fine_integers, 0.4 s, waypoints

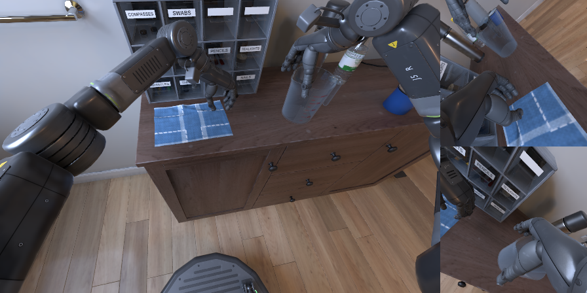R 540 -301 165, 0 0 -100, 100 0 0, 96, tips 15 -12 123, 21 106 124, 4 106 125, -13 107 122, -28 104 102. L 593 -116 51, -1 1 -100, -3 100 1, 29, tips 15 -25 124, 21 -69 125, 4 -69 125, -12 -70 122, -28 -71 109. Camera 166 -18 438, 57 -14 -81, -19 -98 3
54037,-30051,16490,-22195,-22192,6,9600,1492,-1201,12307,2112,10563,12425,393,10631,12533,-1256,10666,12163,-2816,10434,10224,59316,-11556,5104,516,-31345,-82,2886,1510,-2496,12449,2091,-6880,12543,414,-6885,12492,-1240,-6970,12165,-2754,-7143,10928

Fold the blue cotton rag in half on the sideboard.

54031,-30049,16497,-22207,-22201,6,9600,1492,-1200,12307,2113,10562,12425,393,10631,12533,-1256,10666,12164,-2816,10434,10224,59150,-11423,1298,531,-31370,183,2889,1523,-2493,12453,2088,-6896,12468,415,-6944,12515,-1242,-6963,12168,-2748,-7127,10927
